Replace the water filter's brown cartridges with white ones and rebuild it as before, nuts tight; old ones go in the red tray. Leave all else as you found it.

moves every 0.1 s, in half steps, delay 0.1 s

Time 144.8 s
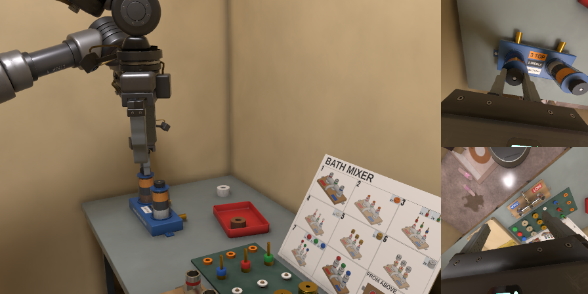C516 R471555428500600500497500600110e418468385 L438625605499600500551500414033e430517555

L500498500500380500500e485484513
L500498500500380500500e496494501
L500498500500380500500e500498498
L500498500500380500500e498496502
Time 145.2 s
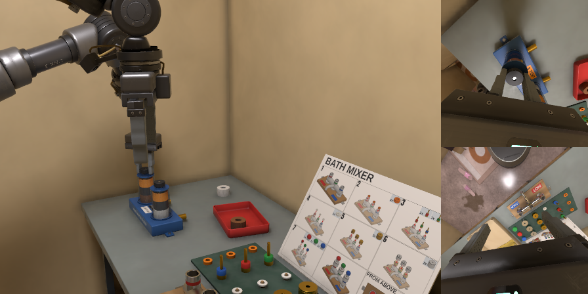C516 R471556428500600500497500600110e419467385 L438625605500600500598500480033e427513558

L500498500500380500500e498496500
L500498500502380500500e500500500
L500498500502380500500e500498498
L500498500500380500500e498496500
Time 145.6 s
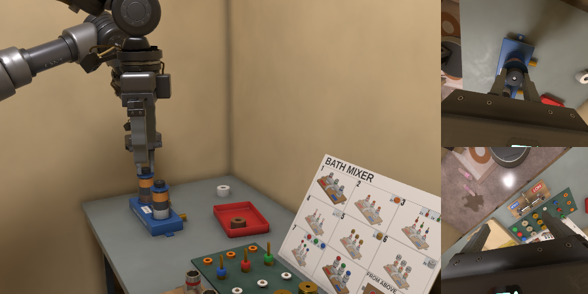C516 R471556428500600500497500600110e419467385 L438625605500600500581500559033e426513558

L500498500500380500500e498498502
L500498500500388500500
L500498500500426500500
L500498500500468500500
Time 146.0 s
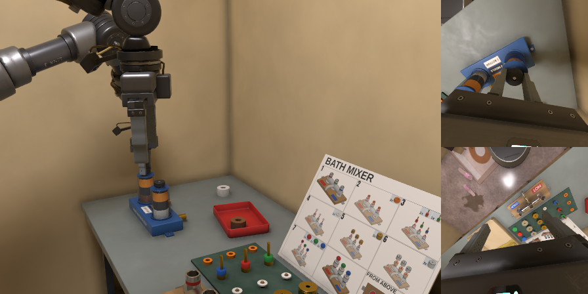C516 R471556428500600500497500600110e419467385 L438625605500600500515500599033e426512559

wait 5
L500496500
hold
hold
L500496500500546500510
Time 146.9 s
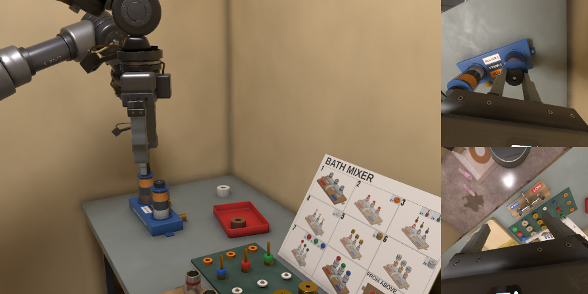C516 R471556428500600500497500600110e419467385 L438625605500600500509500600033e425511559

L500496500500592500509
L500496500500618500500
L500496500500620500500
L498500498500620500500
